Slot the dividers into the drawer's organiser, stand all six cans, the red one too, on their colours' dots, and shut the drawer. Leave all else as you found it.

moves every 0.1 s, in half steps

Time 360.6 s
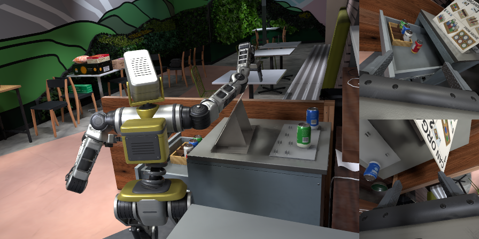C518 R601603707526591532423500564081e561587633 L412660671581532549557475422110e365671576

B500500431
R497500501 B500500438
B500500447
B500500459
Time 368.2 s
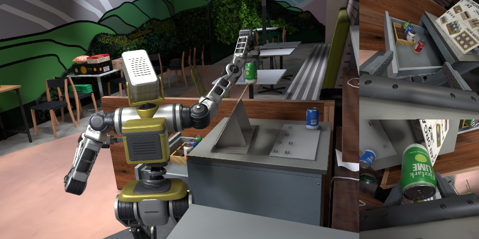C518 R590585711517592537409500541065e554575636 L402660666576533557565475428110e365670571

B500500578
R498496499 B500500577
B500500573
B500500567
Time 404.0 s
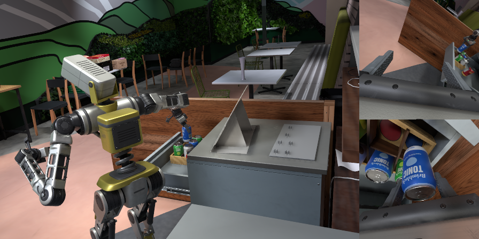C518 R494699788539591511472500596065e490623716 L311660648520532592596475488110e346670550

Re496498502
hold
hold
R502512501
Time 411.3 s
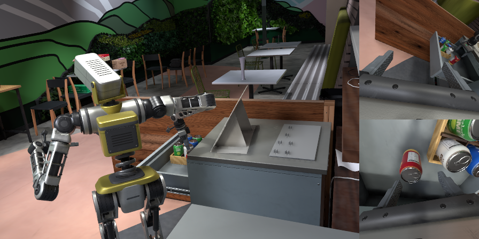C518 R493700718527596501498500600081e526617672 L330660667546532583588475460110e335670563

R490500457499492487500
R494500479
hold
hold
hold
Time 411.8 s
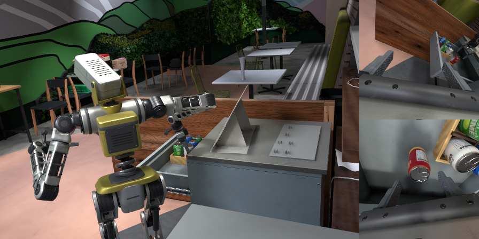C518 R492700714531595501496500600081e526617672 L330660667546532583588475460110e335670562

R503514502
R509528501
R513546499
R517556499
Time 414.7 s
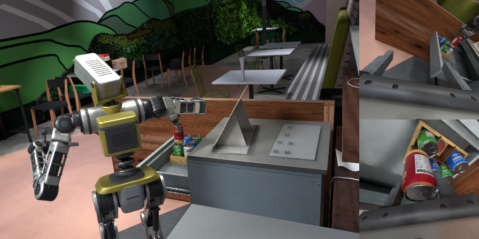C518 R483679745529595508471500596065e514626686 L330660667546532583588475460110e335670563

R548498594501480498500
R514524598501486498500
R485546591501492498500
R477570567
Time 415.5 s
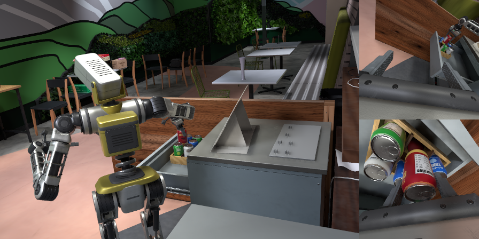C518 R485698770529595512460500592065e496636697 L330660667546533583588475460110e335670563

R500508500
R500500500
hold
R498500499
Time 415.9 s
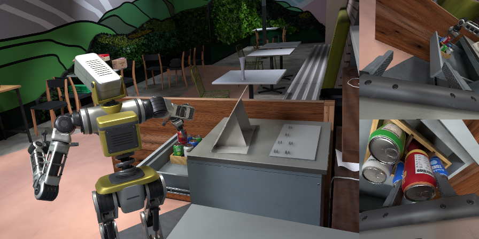C518 R485700770529595512460500592065e496637697 L330660667546533583588475460110e335670563

R501512498
R503528499
R503546499
R500554500
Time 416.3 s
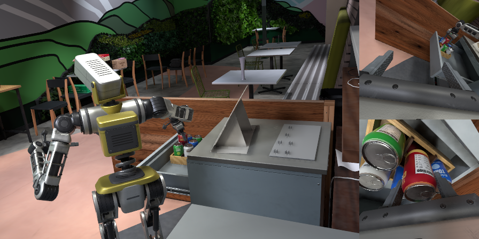C518 R485708770529595512460500592065e494639697 L330660667546533583588475460110e335670563

R498552499
R500542500
R500530500e488506504
R500524500500500500514e491502503
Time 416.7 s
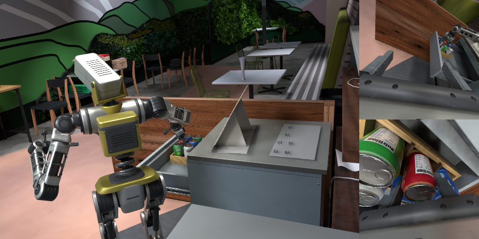C518 R486717770529595512460500592065e490642697 L330660667546533583588475460110e335670563

R500512500500500500512
hold
hold
R498498499
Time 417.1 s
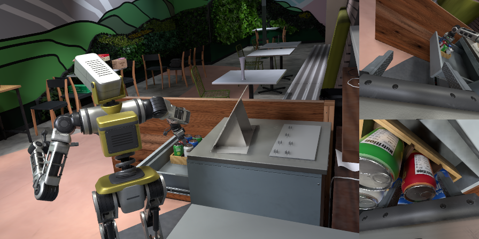C518 R485717770529595512460500592077e489643698 L330660667546532583588475460110e335671563

R493482496
R486460496500500500497
R473438494500502500507
R457428493499506502479
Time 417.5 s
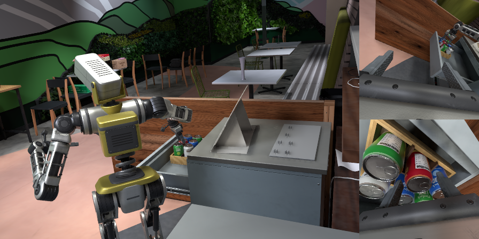C518 R481708769529595512461500592074e492640697 L330660667546532583588475460110e335671563

R429452498499518502500
R404484503499528502460
R388500502499534502476
R389496501499534502466
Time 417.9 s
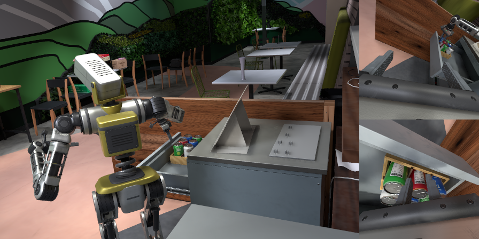C518 R461703769529596506481500598015e481641702 L330660667546532583588475461110e335671563

R394496497501534503500
R402506492501532503500
R432540493499522502500
R462570496
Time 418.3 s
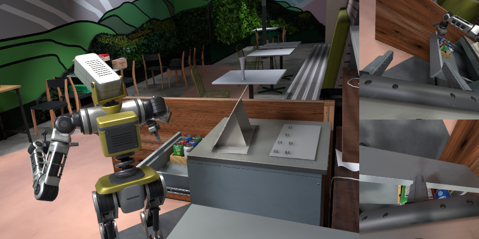C518 R443709768528596499501501600000e461641706 L330660667546532583588475460110e335671563

R487572498
R496552499
R500526500
hold
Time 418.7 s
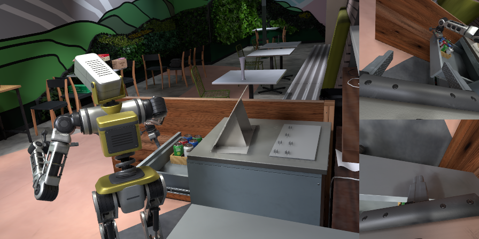C518 R442718768528596499500501600000e452642705 L330660667546532583588475460110e335671563

hold
hold
R516500494
R533500486
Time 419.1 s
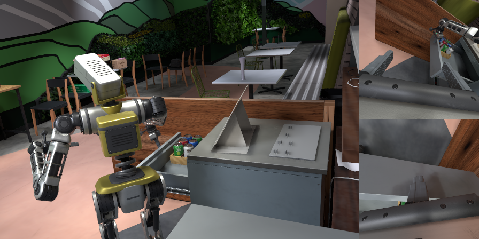C518 R444718767528596500500500600000e454643704 L330660667546532583588475460110e335671563

R547500481500508500500e574514494
R549500477499518497500
R570500467496528492500
R580500462493534493500
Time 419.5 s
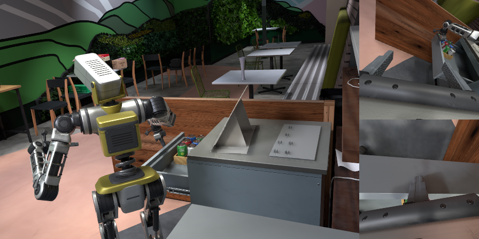C518 R455718763529596496514500599000e468646703 L330660667546532583588475460110e335670563

R582500461493536493500
R577500460493536493500
R576500462493538493500
R577500460493538493500
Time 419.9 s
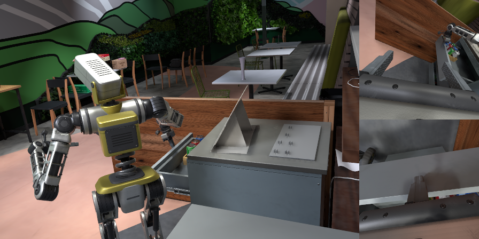C518 R470718755530594484539503592000e479647700 L330660667546532583588475460110e335670563

R577502460494538491500
R577502460494538491500
R576502462493536493500
R576502462493536493500
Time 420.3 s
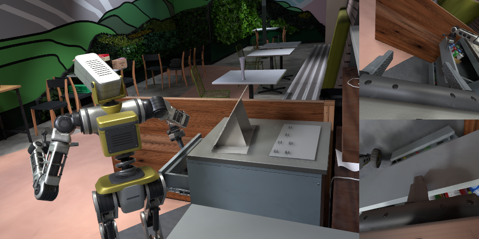C518 R486718748529592473562504578000e487647696 L330660667546532583588475460110e335670562

R577500460493538493500
R577500460494538491500
R575500459494538491500
R574500461494536494500
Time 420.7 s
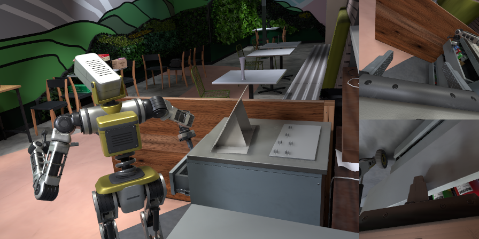C518 R501718741524590463581502559000e494646693 L330660667546532583588475460110e335670563

R574502461494536494500
R572502461493536493500
R561500466493532493500
R548500475496524495500
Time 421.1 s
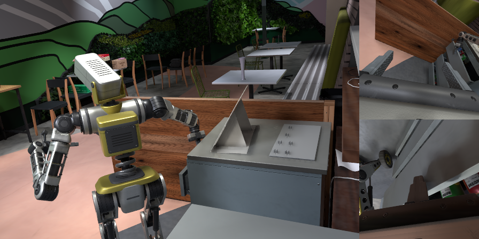C518 R514718734518588455592501539000e498645691 L330660667546532583588475460110e335670563

R537500481497514498500
R530500484
R527500484
R524500485e518492491
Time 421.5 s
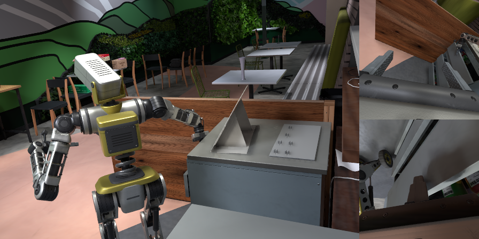C518 R520718731517587454594501535000e500644690 L330660667546532583588475460110e335670563

R517500489
hold
R507502497499500497500
hold
hold
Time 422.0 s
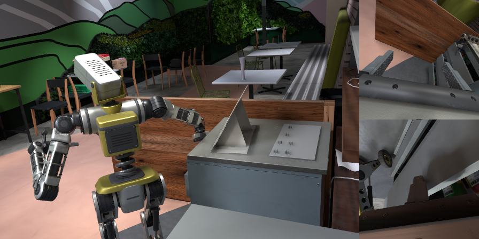C518 R520718731517587454594501535000e502643690 L330660667546532583588475460110e335670563

R493498503
R479494510498500499514
R454486522500500500511
R437476530500500500540
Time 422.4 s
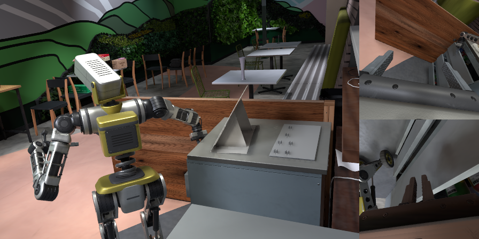C518 R514716734517587454594500535011e500643691 L330660667546532583588475460110e335670563

R430462533500500500540
R433452532500500500540
R437450530500500500540
R445454525500500500540
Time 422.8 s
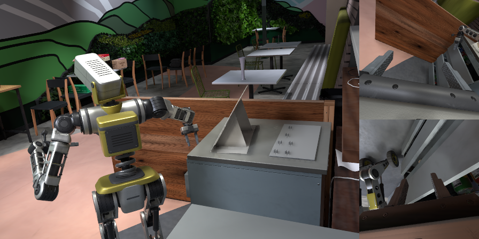C518 R500706741517587454594500535066e495641695 L330660667546532583588475460110e335670563

R459466518500500500540
R473478511500500500529
R487490506
hold
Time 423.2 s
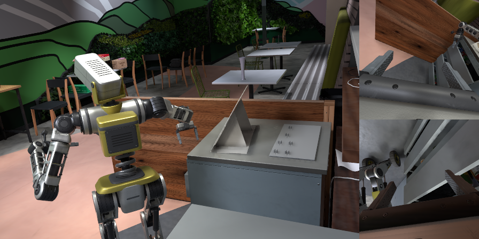C518 R495701743517587454594500535110e493640697 L330660667546532583588475460110e335670563

R500500500
hold
hold
hold
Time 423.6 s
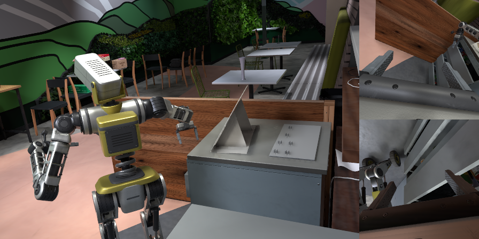C518 R495701743517587454594500535110e493640697 L330660667546532583588475460110e335670563

hold
hold
hold
hold
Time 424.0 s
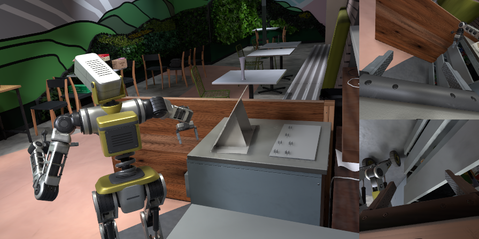C518 R495701743517587454594500535110e493640697 L330660667546532583588475460110e335670563

done
